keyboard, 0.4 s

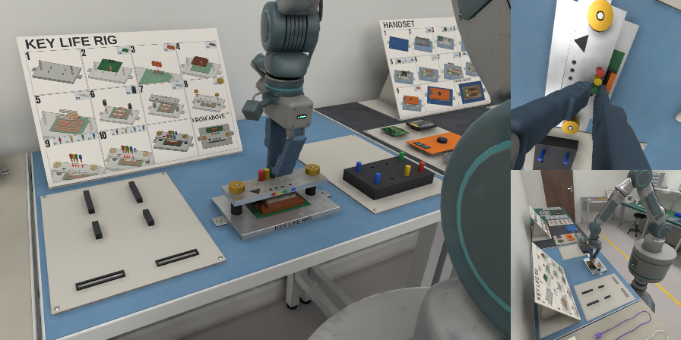R 47 331 658, -3 100 4, -46 -5 88, 9. Base. Camera 396, 1 45 89, 100 -2 0

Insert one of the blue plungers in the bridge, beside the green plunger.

> z15
